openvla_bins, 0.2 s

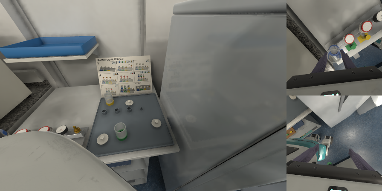R 255 235 22, 0 76 64, 85 34 -40, 128. L -660 142 392, 0 76 64, 94 22 -26, 54. Base. Head 31 40. Camera 1373, 0 -77 -64

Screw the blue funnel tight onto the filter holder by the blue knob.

128 128 128 128 128 128 255 128 128 128 128 186 177 88 128 128 128 128 128
